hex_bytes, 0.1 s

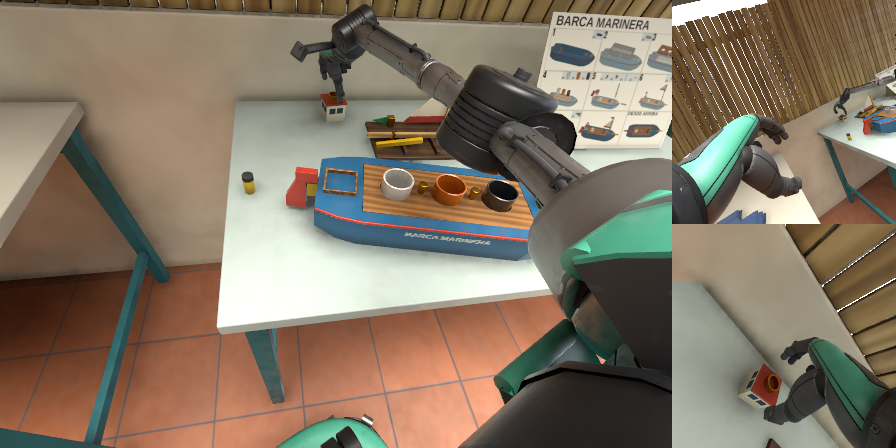R 25 373 745, 14 96 23, -35 -17 92, 77, tips 15 1 125, 24 92 126, 6 93 125, -10 40 66, -21 39 60. L -507 117 -39, 34 74 58, -3 62 -78, 61, tips 15 -9 124, 23 -84 125, 7 -84 125, -10 -40 66, -21 -39 59. Base. Head -32 43. Camera 461, 6 77 63, 100 -8 0

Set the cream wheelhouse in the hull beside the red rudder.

8027F782E8027FE80E3298008008008008008008008008008008008008008008008008008008008008005DF800800800800800800800800800800800800800800800800800800800800
